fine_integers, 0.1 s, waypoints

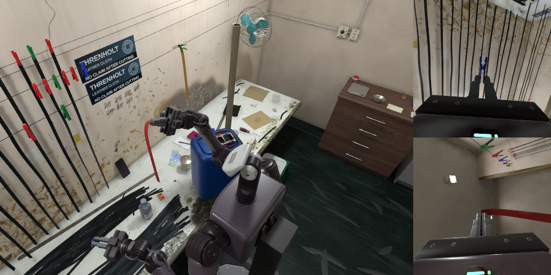R 447 64 1053, 0 86 51, -5 51 -86, 2. L 487 430 610, 90 43 -11, -44 90 -3, 10. Base. Camera -182 538 1706, 45 -57 -69, -78 -63 1
44668,6372,105281,-10347,242,420,162,48720,42964,61014,-4010,16429,3129,1025,0,0,0

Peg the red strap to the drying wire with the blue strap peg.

46771,4938,106113,-10205,320,470,27,49031,38961,68648,-2869,12728,2252,728,-14,-54,6
